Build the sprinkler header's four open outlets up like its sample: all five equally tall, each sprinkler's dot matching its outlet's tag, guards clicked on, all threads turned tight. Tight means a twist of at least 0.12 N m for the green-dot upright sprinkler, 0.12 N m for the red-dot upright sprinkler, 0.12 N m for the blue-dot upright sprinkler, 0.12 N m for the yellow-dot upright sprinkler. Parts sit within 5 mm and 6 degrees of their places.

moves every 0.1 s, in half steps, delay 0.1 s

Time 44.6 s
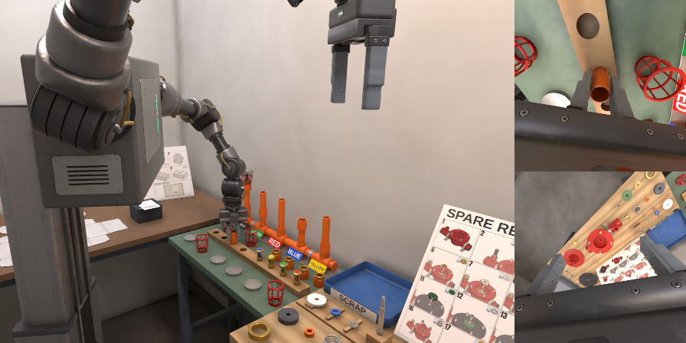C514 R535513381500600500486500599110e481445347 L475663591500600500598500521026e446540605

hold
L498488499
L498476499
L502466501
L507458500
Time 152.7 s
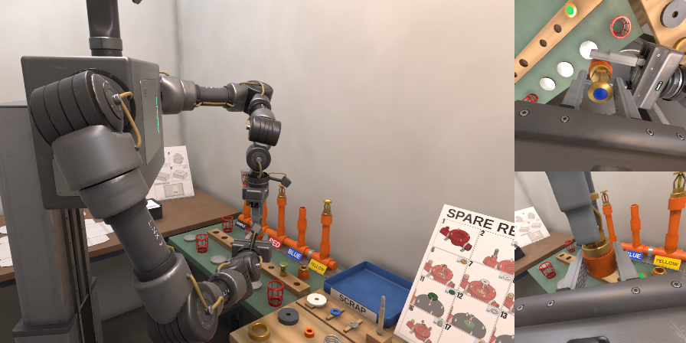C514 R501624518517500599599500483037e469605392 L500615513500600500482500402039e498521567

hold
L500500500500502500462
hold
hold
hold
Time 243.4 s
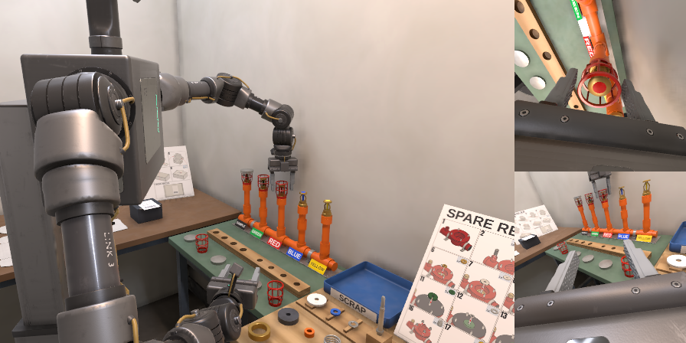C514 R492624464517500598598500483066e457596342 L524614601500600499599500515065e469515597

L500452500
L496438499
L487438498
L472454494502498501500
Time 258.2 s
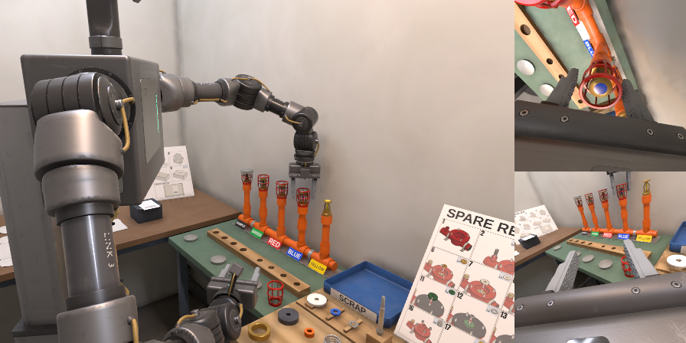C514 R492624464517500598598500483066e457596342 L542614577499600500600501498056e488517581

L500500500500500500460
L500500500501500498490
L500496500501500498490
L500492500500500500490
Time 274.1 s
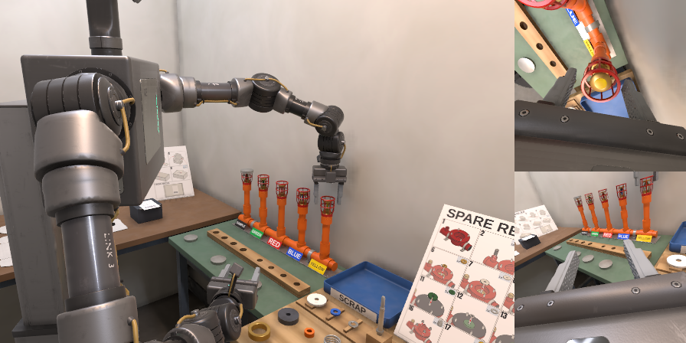C514 R492624464517500598598500483066e457596342 L560612554500600500600500497068e504516557

hold
L500502500
L500500500500500500460
L500500500500500500460
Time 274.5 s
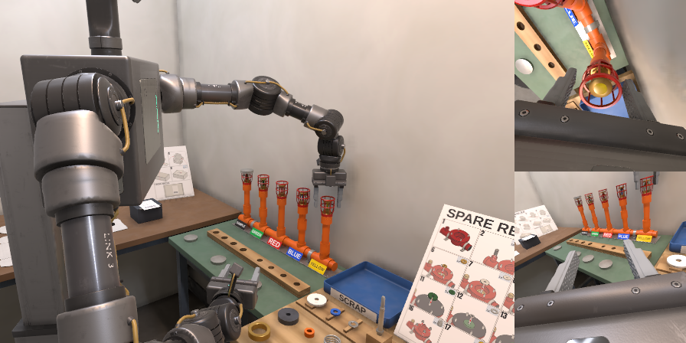C514 R492624464517500598598500483066e457596342 L561614554500600500600500497068e504518556

L500500500500500500460
L500500500500500500460
L500500500500500500490
L500500500500500500490
L500498500500500500490
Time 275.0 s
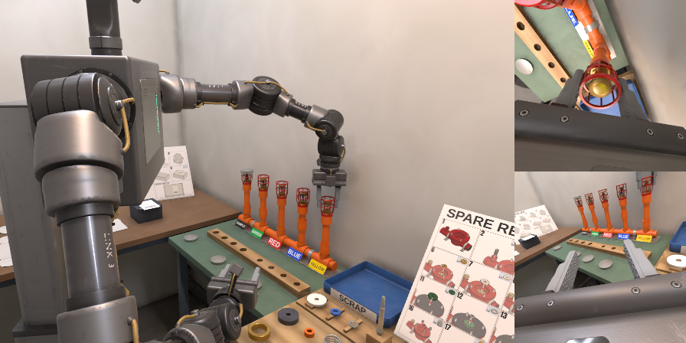C514 R492624464517500598598500483066e457596342 L561614554500600500600500497049e504519556

L500494500
L500490500
hold
hold
hold
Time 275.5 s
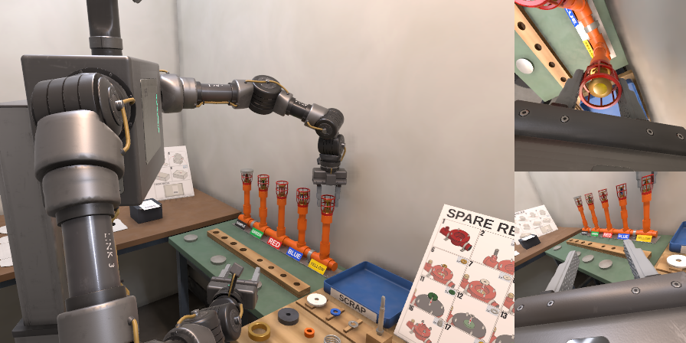C514 R492624464517500598598500483066e457596342 L561613554500600500600500497049e504518556

L500504500
L500508500
hold
L498500499501500498516
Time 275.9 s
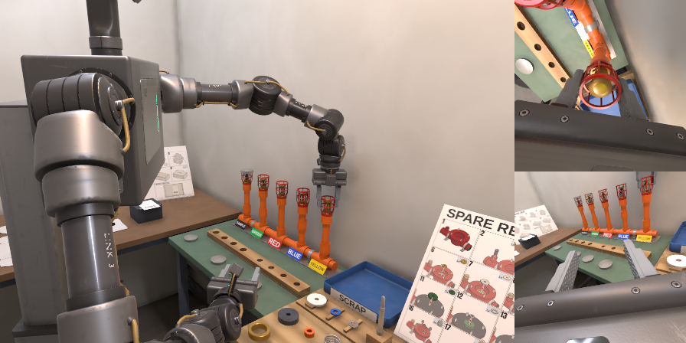C514 R492624464517500598598500483066e457596342 L561614554500600500600500497049e504518556

hold
hold
hold
L500498500
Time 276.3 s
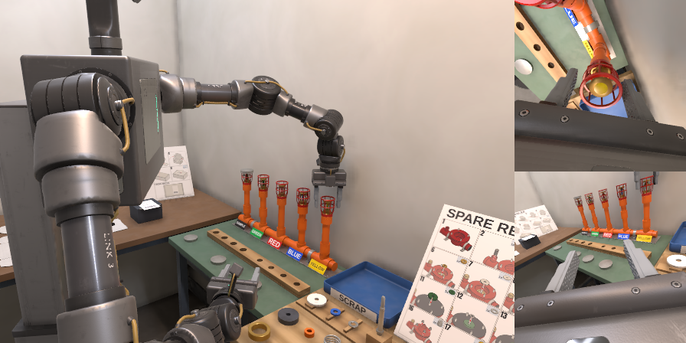C514 R492624464517500598598500483066e457596342 L561614554500600501600500497065e504518557

L500488500
L500474500
L500450500
L498430499
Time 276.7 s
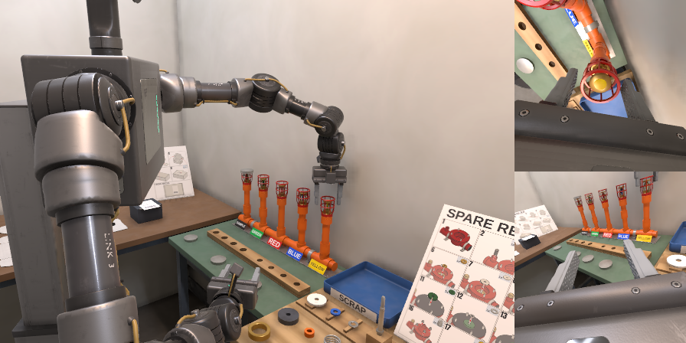C514 R492624464517500598598500483066e457596342 L561610554500600501600500497065e503516557

L489428494
L476440489499500502503
L457472480
L443506472
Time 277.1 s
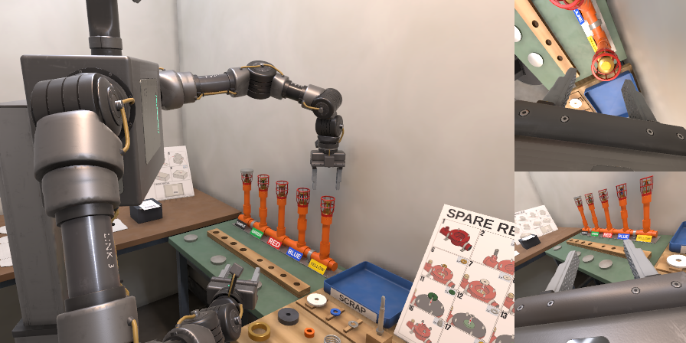C514 R492624464517499598598500483066e457596342 L557596552500600500600500497068e501506562

L431540468
L426560465
L425574464
L431576466500500500503
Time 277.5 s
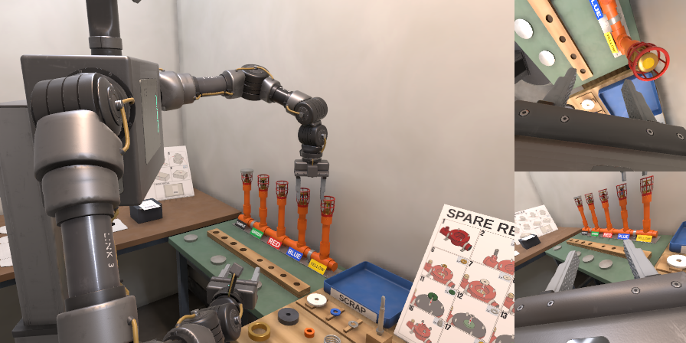C514 R492624465517500598598500483066e457596342 L542606545500600501600500497068e495508571

L431576466
L431578466
L431578466
L431578466499500502503
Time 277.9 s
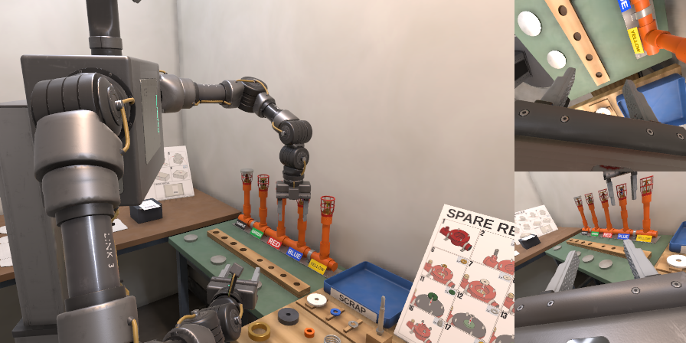C514 R492624464517500598598500483066e457596342 L527622537500600501600500497071e493519575

L430578467
L431578468
L432578467
L434580468
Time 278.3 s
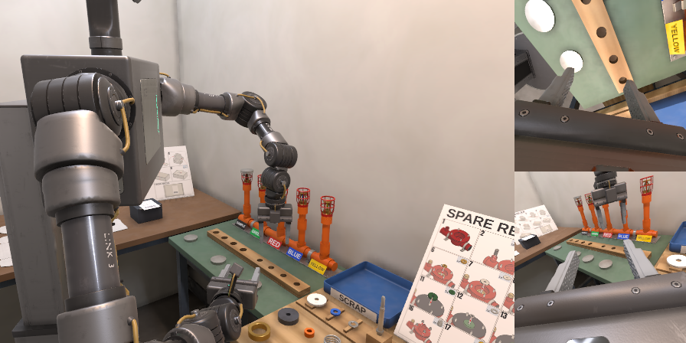C514 R492624464517500598598500483066e457596342 L512640530500600501600501497074e492532575

L440580470
L443578472
L456568479
L471556486
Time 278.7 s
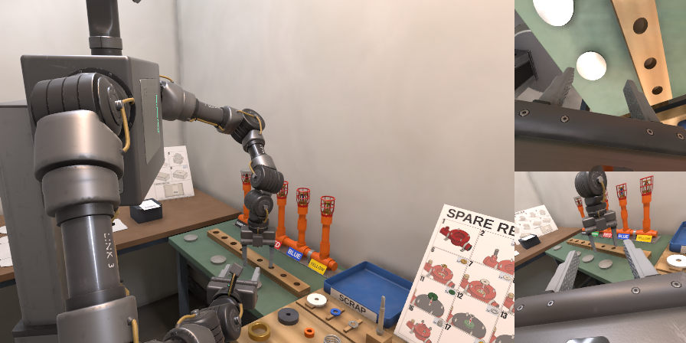C514 R492624464517500598598500483066e457596342 L499657524499600501600501497074e490546571

L484540491
L492526497
hold
hold
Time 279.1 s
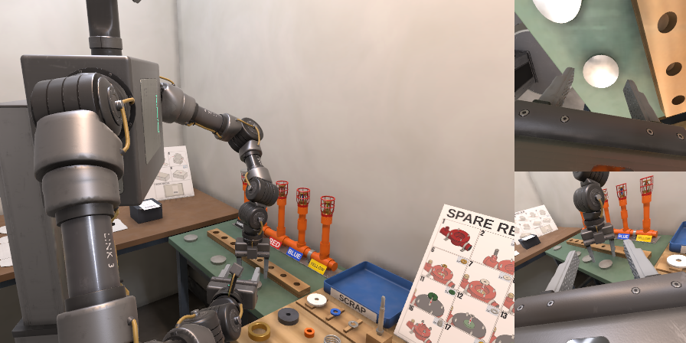C514 R492624464517500598598500483066e457596342 L496665522499600500600501497074e488554568

L500500500
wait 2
L500508500
L501516498
L501528498498500499500
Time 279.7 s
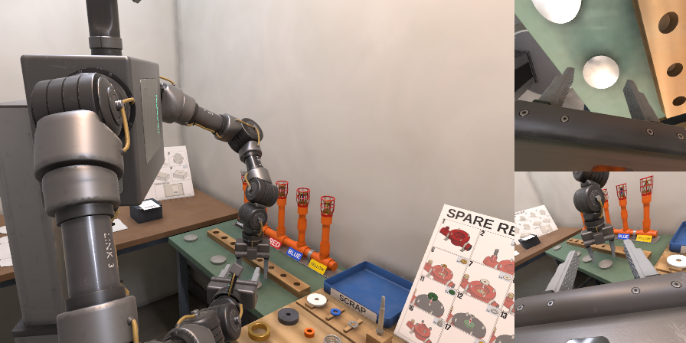C514 R492624464517500598598500483066e457596342 L496665523500600500600500497074e488554568

L503532500
L500528500
L500518500
hold
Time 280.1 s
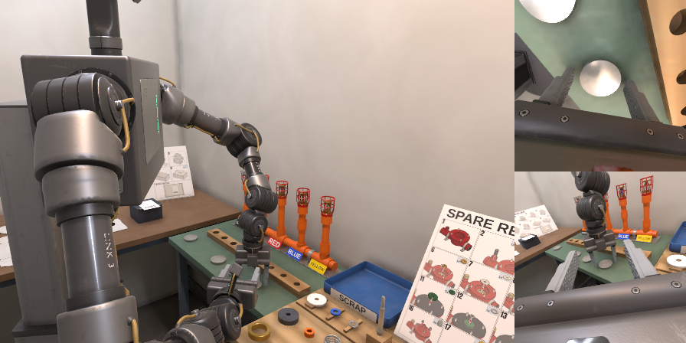C514 R492624464517500598598500483066e457596342 L496671522500600500600500497074e487558567

L500502500
L500500500500500500460
L500500500500500500460
L500500500500500500460
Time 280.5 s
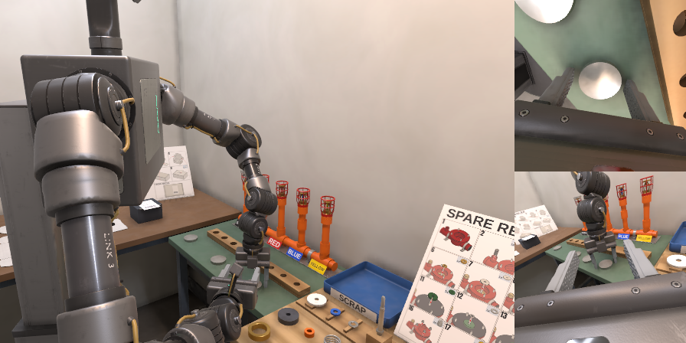C514 R492624464517500598598500483066e457596342 L496673522500600500600500497073e487559566

L500500500500500500460
L500500500500500500490
L500500500500500500490
L500500500500500500490
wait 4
L500488500e507488500
L500472500
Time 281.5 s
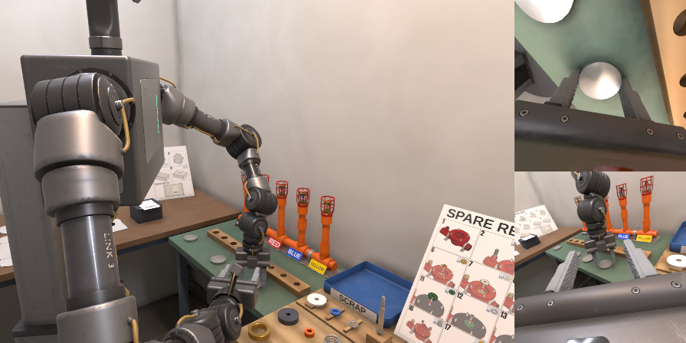C514 R492624464517500598598500483066e457596342 L496673522500600500600500497058e487559566

L503446502
L508422503
L518406509
L529398514
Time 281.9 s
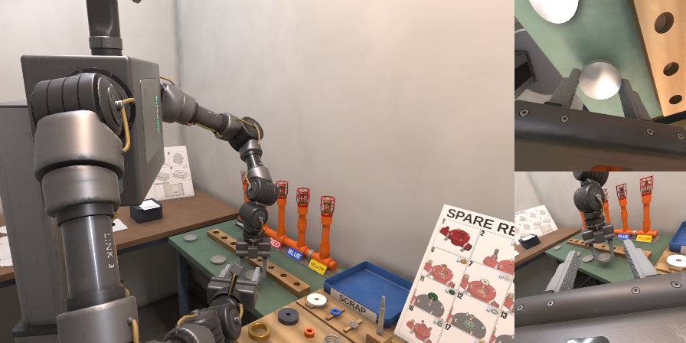C514 R492624464517499598598500483066e457596342 L497662523500600499600500497058e489551569

L540400520
L549404524
L557410528
L566414532
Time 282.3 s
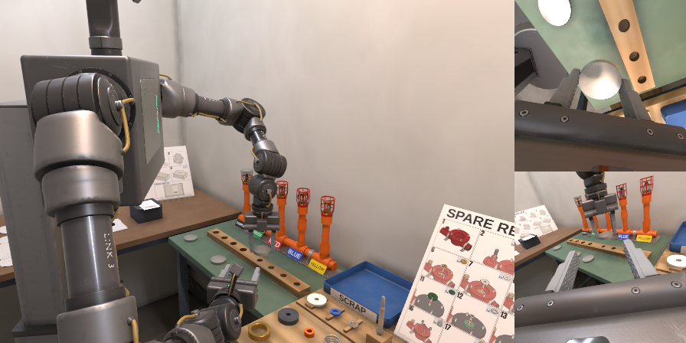C514 R492624464517499598598500483066e457596342 L505640527500600499600500497058e491535575

L569424534e506432505
L575426536
L577430538
L578430539
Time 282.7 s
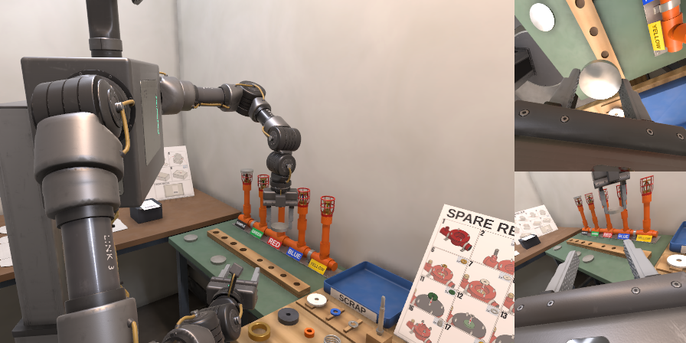C514 R492624464517500598598500483066e457597342 L520623534500600499600500497058e491521577

L577432538
L577430538
L578432539
L578436539
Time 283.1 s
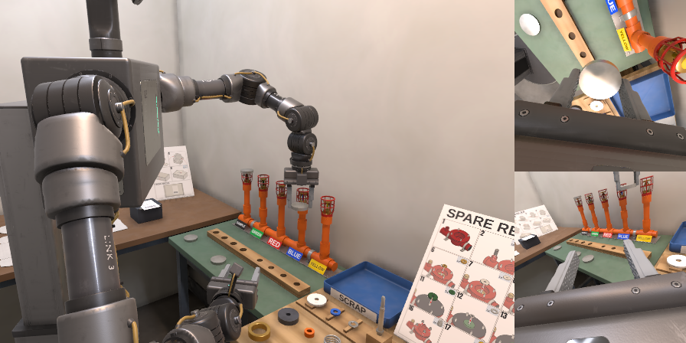C514 R492624465517500598598500483066e457597342 L537608542500600499600500497058e493511574

L577446538
L574460535
L562486531
L546508525
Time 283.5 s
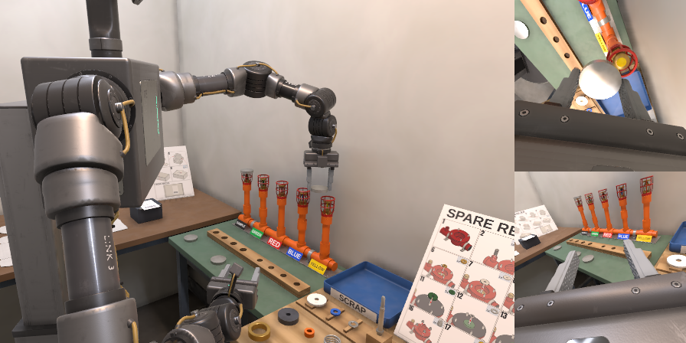C514 R492624464517500598598500483066e457597342 L554596551500600499600500497058e498505566

L525522514
L508522506
L500512503
hold
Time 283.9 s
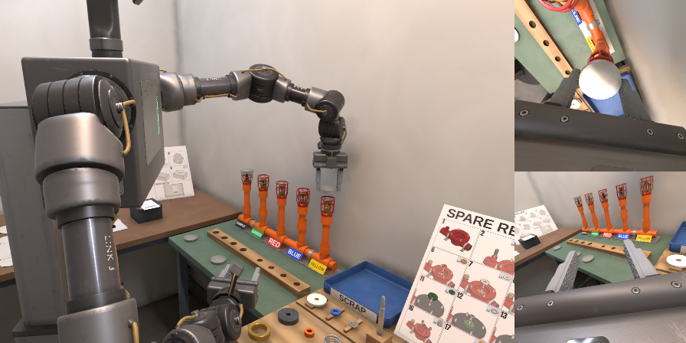C514 R492624464517500598598500483066e457597342 L561599554500600500600500497058e502509559

hold
hold
L500510497
L501520496
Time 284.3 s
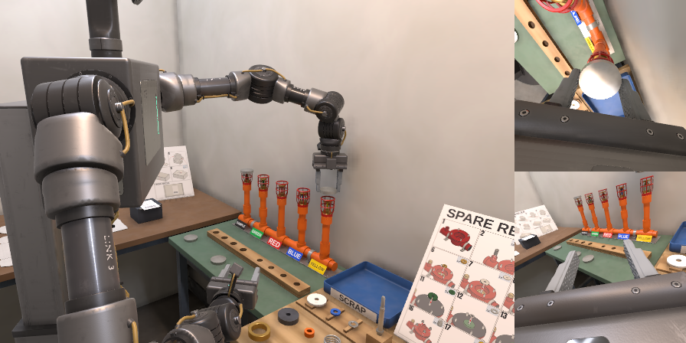C514 R492624464517500598598500483066e457597342 L561599554500600500600500497058e502509559

L501528498
L500528500
L500524500
L500518500
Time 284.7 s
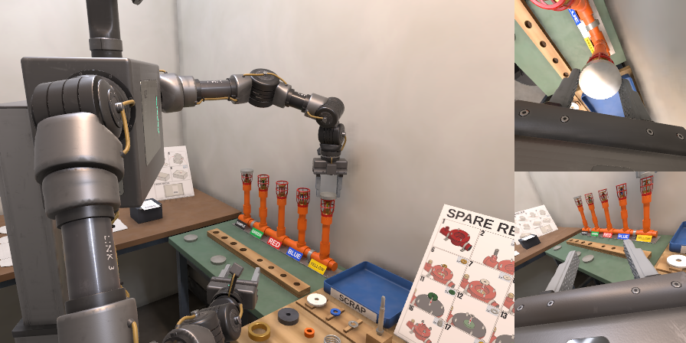C514 R492624464517500598598500483066e457597342 L561605554500600500600500497058e503513558

hold
hold
L500500500500498500515
hold
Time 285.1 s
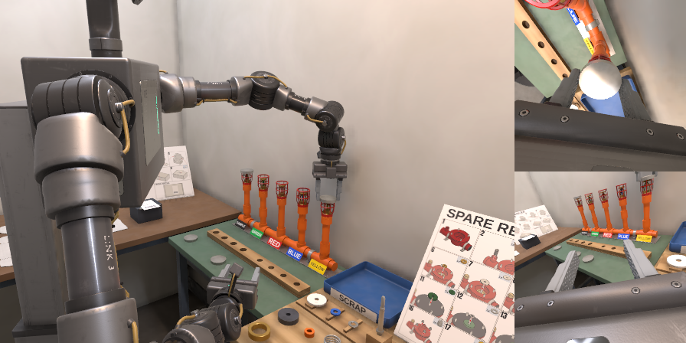C514 R492624464517500598598500483066e457597342 L561607554500600500600500497058e503514558

hold
hold
hold
L498490499
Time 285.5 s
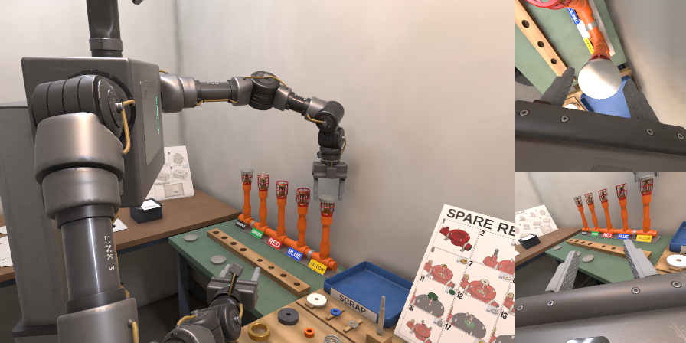C514 R492624464517500598598500483066e457597342 L561607554500600500600500498073e503514558

L498476499
L496452499
L488438499
L468446496
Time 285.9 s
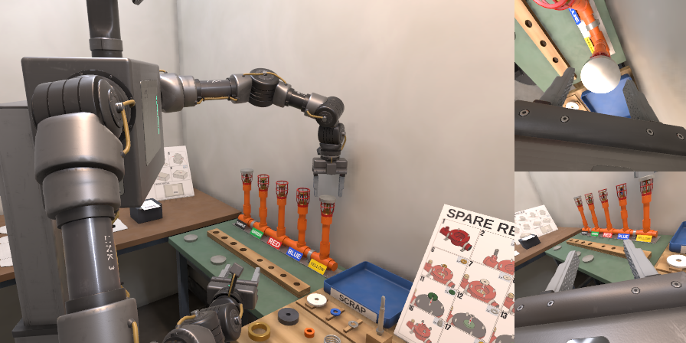C514 R492624464517500598598500483066e457597342 L560602553500600500600500498073e502511559

L445466494
L423494492
L410520490
L408542489
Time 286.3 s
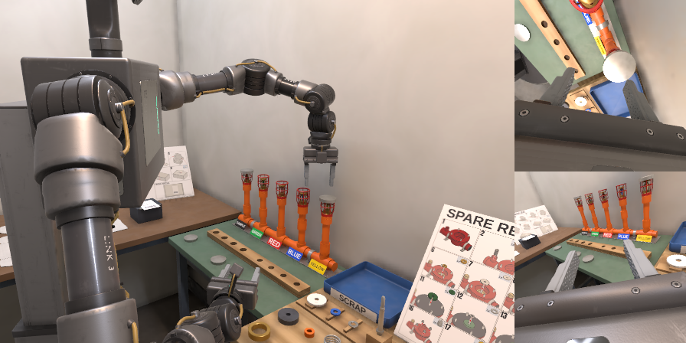C514 R492624464517499598598500483066e457597342 L550594552500600500600500498073e495504571

L410552487
L411556488
L411558488e469528534
L413560490
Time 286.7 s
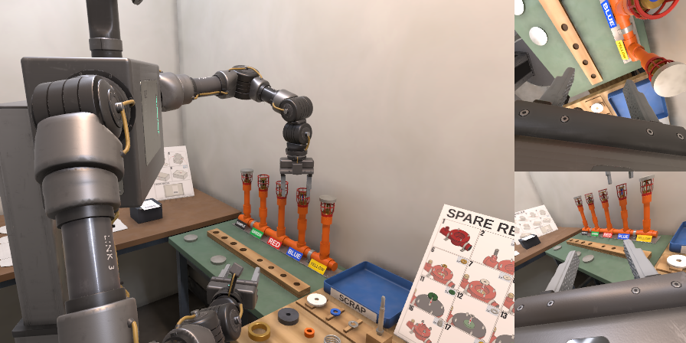C514 R492624464517500598598500483066e457597342 L530604550500600500600500498073e486509583

L413560490500500500503
L413558490
L414558488
L416560489
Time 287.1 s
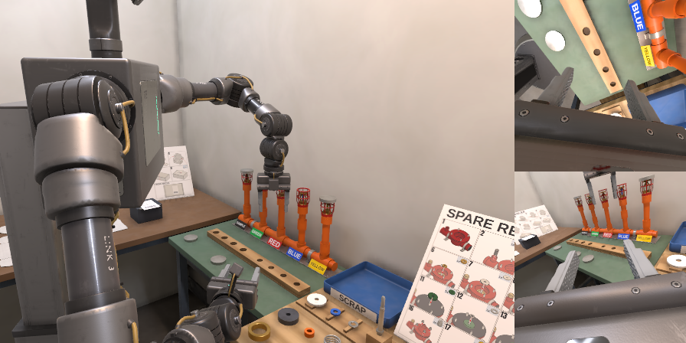C514 R492624464517500598598500483066e457597342 L511617547501600500600499498076e479517589

L420564490
L422570491
L429576492
L439582492e487556498
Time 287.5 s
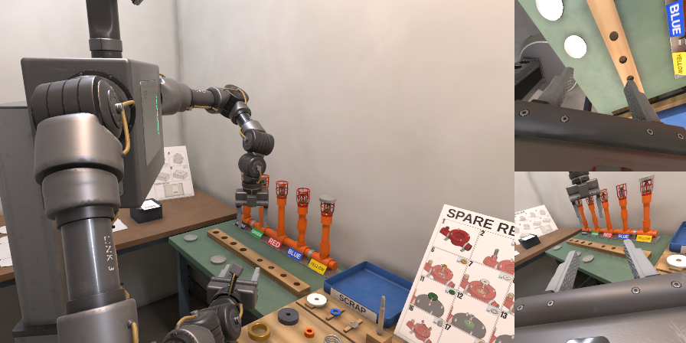C514 R492624464517500598598500483066e457597342 L493631545500600500600500498076e475528593

L446588495
L459588494
L468588496
L481576498500500500500
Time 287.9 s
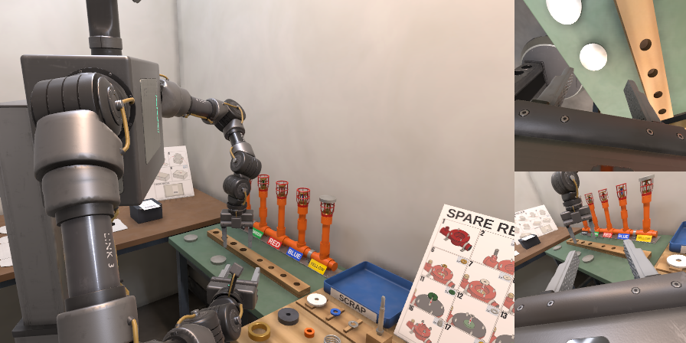C514 R492624464517500598598500483066e457596342 L481650544500600500600500498076e472541591

L490560500
L498538499
L498524499
hold
